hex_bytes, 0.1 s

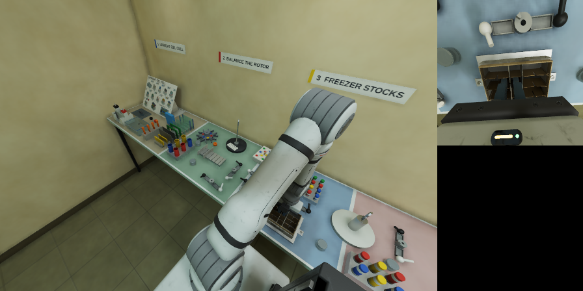R 303 760 366, 0 100 0, 78 0 -62, 12. Base. Camera 1580, 0 67 74, 100 0 0

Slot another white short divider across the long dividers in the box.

80080179D800800800E2F800800800
